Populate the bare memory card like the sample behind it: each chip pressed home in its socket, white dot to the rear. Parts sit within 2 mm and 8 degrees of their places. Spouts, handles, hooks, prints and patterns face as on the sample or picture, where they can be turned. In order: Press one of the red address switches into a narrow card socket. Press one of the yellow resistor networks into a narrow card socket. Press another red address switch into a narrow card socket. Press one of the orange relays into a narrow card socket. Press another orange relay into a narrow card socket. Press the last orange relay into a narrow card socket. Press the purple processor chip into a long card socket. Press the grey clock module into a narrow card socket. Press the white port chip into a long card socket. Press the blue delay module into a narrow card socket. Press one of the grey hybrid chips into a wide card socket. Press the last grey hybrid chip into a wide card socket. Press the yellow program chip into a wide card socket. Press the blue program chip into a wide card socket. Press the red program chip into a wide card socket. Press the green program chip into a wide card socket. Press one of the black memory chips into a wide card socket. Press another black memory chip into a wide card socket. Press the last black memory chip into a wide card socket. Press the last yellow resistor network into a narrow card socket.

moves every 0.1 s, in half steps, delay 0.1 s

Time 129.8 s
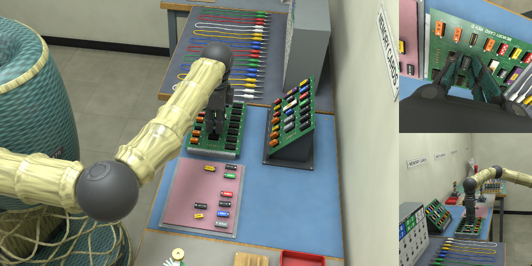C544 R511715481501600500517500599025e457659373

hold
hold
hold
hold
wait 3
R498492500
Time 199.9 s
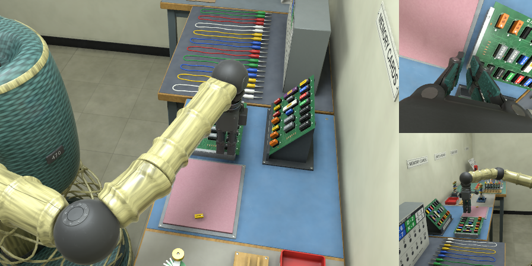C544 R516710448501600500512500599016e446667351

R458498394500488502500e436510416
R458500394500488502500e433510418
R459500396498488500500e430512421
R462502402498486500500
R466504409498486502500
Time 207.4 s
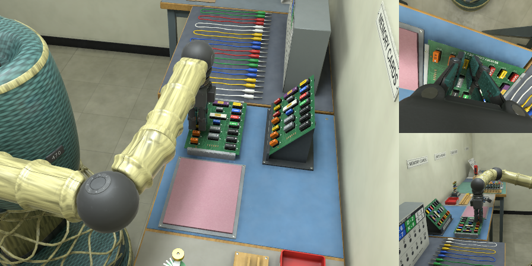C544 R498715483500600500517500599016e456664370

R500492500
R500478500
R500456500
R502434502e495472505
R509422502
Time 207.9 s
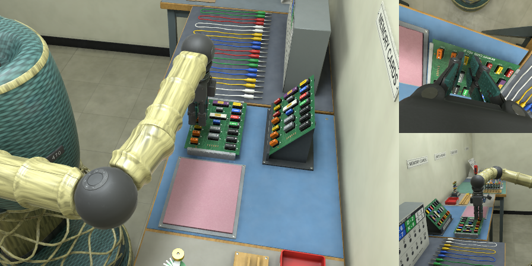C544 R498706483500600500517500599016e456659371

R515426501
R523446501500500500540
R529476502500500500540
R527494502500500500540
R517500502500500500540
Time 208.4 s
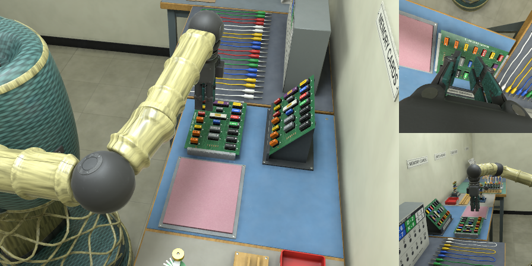C544 R504694483500600500517500599055e456654375

R506500501500500498540
R502500500500500498540
R500500500500500500540
R500500500500500500540
R498500500500500500540
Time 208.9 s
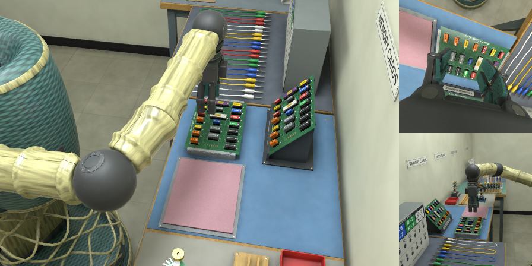C544 R505694484500600500517500599091e456654375

R498500500500500500521
R500500500
hold
hold
hold
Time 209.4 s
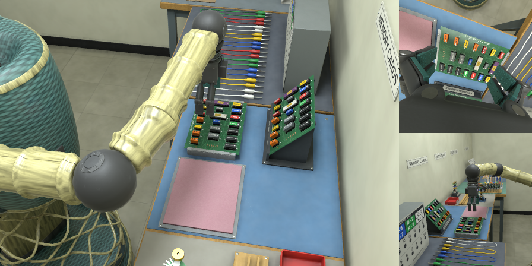C544 R505694484500600500517500599112e456654375

hold
hold
hold
hold
hold
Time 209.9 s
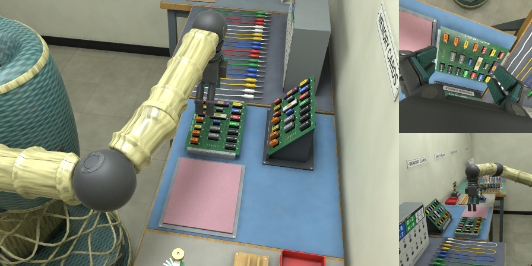C544 R505694484500600500517500599112e456654375

done
